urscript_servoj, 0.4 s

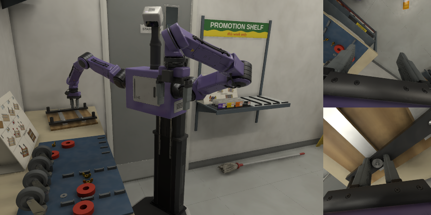R joints 146 59 -80 68 48 -63 56, 89 -792 51, 0 0 -100, 60 -80 0, 30. L joints 152 68 55 97 58 142 151, 437 392 358, 0 0 -100, 0 100 0, 94. Torso joints 779. Base. Camera 1041 805 550, -76 -58 -27, -61 79 2
servoj([2.5518, 1.0297, -1.3959, 1.1918, 0.8451, -1.1053, 0.9797]) # right
rq_move(174) # right
servoj([2.6447, 1.1890, 0.9515, 1.6978, 1.0088, 2.4831, 2.6319]) # left
rq_move(0) # left
set_torso([0.779])
set_base([0.000, 0.000, 0.0000])

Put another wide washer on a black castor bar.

servoj([2.5613, 1.0135, -1.4111, 1.1991, 0.8511, -1.1199, 0.9830]) # right
rq_move(157) # right
set_base([0.000, 0.000, -0.0002])
